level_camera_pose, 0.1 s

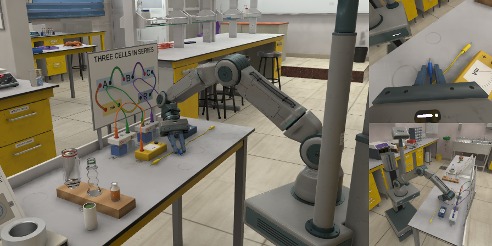R -27 515 1287, 22 68 -70, -95 -1 -31, 21. Base. Camera 530, 0 30 95, 100 2 0
R493629572522568430405499469021 B500500500

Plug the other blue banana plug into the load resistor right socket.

R494629572522568430405500469000
